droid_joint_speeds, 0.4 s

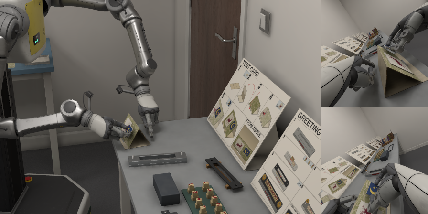R joints -15 16 -13 115 -37 -39 130, 548 -330 60, 85 36 -37, 38 -92 -2, 18, tips 16 28 123, 17 76 124, 7 49 68, -11 46 60. L joints 95 3 -120 61 -125 3 -110, 610 -233 10, 6 -21 -98, -52 83 -21, 0, tips 27 -85 103, 31 -119 131, 5 -44 70, -11 -41 63. Torso joints 721. Base. Camera 832 -2085 969, -8 91 -42, 100 9 -1

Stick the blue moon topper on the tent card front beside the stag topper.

[0.01, 0.11, -0.03, 0.07, 0.12, -0.07, -0.06, 0.97, 0.000, 0.000, 0.000, 0.000, 0.000, 0.000, 0.000, 0.000, 0.000, 0.000, 0.000, 0.000, 0.04, -0.15, -0.32, -0.20, -0.03, -0.44, 0.14, 1.00, 0.000, 0.000, 0.000, 0.000, 0.000, 0.000, 0.000, 0.000, 0.000, 0.000, 0.000, 0.000, 0.000, 0.000, 0.000, 0.000]
